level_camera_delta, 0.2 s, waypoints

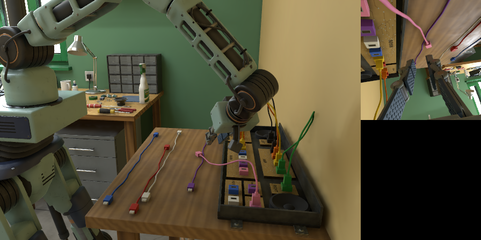R 98 295 793, -18 64 75, -97 0 -23, 24. Base. Camera 384, 0 29 96, 100 1 0

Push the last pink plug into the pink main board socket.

R484508523499494499500 B500500500
